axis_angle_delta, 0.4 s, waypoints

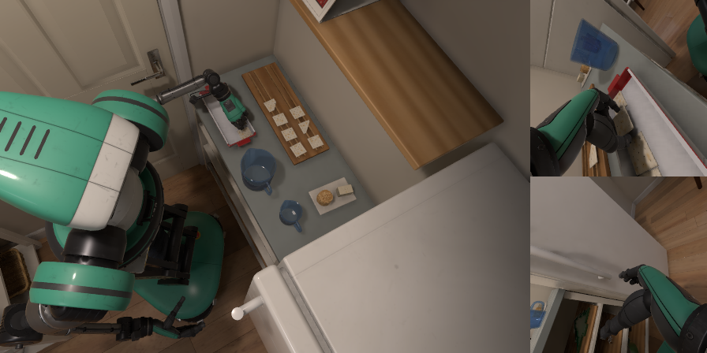R 186 -235 766, 68 73 -11, 66 -67 -36, 96, tips 15 -12 123, 21 106 124, 4 106 125, -13 107 122, -28 104 102. L 259 492 866, 30 22 -93, -55 83 2, 32, tips 16 -14 124, 15 -78 126, 6 -44 71, -10 -41 63, -21 -40 57. Base. Camera 348 -225 2089, 3 37 -93, 99 9 7

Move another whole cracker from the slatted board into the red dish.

right position: 0.0 0.0 0.1; thumb: 0.0 0.0 0.0
left position: 0.1 0.0 1.3; gripper: 3.8; thumb: 0.0 0.4 0.0; index: 0.0 -0.5 0.0; middle: 0.0 0.0 0.1; ring: 0.0 0.0 0.2; little: 0.0 0.0 0.0
base: 0.0 0.0 0.0
